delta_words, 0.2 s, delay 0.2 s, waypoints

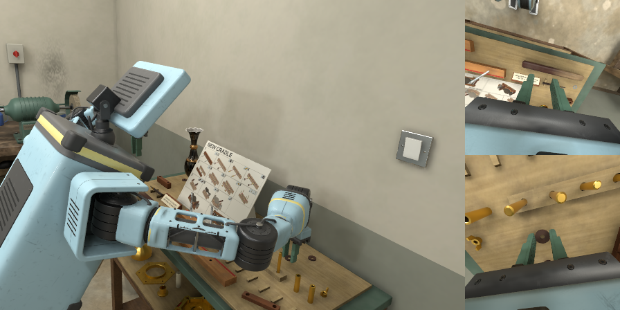R 231 651 1004, 0 100 0, -59 0 80, 27. L -357 448 1368, 1 100 -1, -62 1 79, 32. Base. Camera 1487, 2 30 95, 100 -7 0

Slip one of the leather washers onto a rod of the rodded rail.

R left 72 up 42 away 43 tipaway 0 close 3 L right 0 tipaway 0 B500500500
